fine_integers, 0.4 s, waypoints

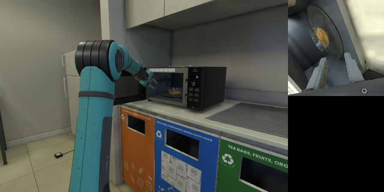R 937 55 1066, 76 -35 -54, -39 42 -82, 34. Base. Camera -183 -248 1187, 93 32 -17, 32 -95 -1
93702,5489,106595,-10384,20864,-9908,3400,0,0,0

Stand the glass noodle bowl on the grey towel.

105040,-1691,104363,-12418,20325,-11149,3400,-7,3,1
